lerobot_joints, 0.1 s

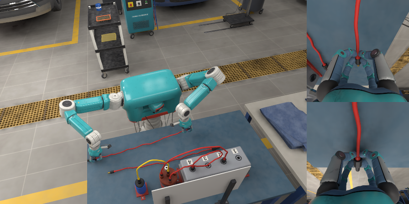R joints 98 104 -89 120 -85 86 -99, 385 -474 14, 2 -19 -98, 69 -71 15, 20, tips 0 -12 123, 12 0 123, 0 21 124, -21 0 123. L joints 137 51 -111 113 -57 73 -63, 398 145 66, 0 15 -99, -72 -68 -11, 11, tips 0 10 120, 10 0 120, 0 -15 122, -15 0 122. Torso joints 256. Base. Camera 1148 -230 1213, -68 15 -72, 28 96 -6
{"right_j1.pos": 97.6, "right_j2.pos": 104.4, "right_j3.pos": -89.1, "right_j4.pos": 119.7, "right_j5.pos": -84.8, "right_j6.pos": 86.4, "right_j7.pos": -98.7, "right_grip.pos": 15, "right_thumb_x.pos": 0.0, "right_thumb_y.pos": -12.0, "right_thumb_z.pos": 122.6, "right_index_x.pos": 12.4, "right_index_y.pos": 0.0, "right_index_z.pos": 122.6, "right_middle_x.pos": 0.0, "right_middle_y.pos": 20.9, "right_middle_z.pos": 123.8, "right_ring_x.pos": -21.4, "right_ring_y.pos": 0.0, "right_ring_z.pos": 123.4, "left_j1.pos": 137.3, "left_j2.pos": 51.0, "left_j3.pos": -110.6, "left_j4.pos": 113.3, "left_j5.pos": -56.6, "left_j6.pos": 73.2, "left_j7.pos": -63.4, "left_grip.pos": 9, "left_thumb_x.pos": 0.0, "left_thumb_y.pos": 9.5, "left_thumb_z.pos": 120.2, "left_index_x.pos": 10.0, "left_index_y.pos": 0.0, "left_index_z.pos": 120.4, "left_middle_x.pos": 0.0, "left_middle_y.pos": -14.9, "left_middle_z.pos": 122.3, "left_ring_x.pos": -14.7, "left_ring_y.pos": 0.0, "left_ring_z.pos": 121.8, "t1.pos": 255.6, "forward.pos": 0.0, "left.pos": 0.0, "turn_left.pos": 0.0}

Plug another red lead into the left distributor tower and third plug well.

{"right_j1.pos": 97.6, "right_j2.pos": 104.3, "right_j3.pos": -89.1, "right_j4.pos": 119.6, "right_j5.pos": -84.9, "right_j6.pos": 86.5, "right_j7.pos": -98.6, "right_grip.pos": 0, "right_thumb_x.pos": 0.0, "right_thumb_y.pos": 23.9, "right_thumb_z.pos": 85.6, "right_index_x.pos": -30.6, "right_index_y.pos": 0.0, "right_index_z.pos": 65.6, "right_middle_x.pos": 0.0, "right_middle_y.pos": -31.1, "right_middle_z.pos": 61.8, "right_ring_x.pos": 30.6, "right_ring_y.pos": 0.0, "right_ring_z.pos": 63.4, "left_j1.pos": 137.3, "left_j2.pos": 51.0, "left_j3.pos": -110.6, "left_j4.pos": 113.3, "left_j5.pos": -56.6, "left_j6.pos": 73.3, "left_j7.pos": -63.4, "left_grip.pos": 0, "left_thumb_x.pos": 0.0, "left_thumb_y.pos": -15.6, "left_thumb_z.pos": 100.7, "left_index_x.pos": -24.3, "left_index_y.pos": 0.0, "left_index_z.pos": 88.9, "left_middle_x.pos": 0.0, "left_middle_y.pos": 25.4, "left_middle_z.pos": 86.0, "left_ring_x.pos": 24.5, "left_ring_y.pos": 0.0, "left_ring_z.pos": 87.4, "t1.pos": 255.5, "forward.pos": 0.0, "left.pos": 0.0, "turn_left.pos": 0.0}
